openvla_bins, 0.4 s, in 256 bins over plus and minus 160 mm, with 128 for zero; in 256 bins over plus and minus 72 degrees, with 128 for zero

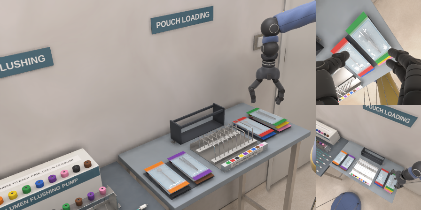R 540 -28 1624, 7 90 43, 99 1 -17, 94, tips 0 -59 177, 15 58 179, -15 58 178. Base. Camera 859, -6 -90 -44

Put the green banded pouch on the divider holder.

138 146 147 125 86 108 158 128 128 128 128 128 128 128 128 128 128 128 128
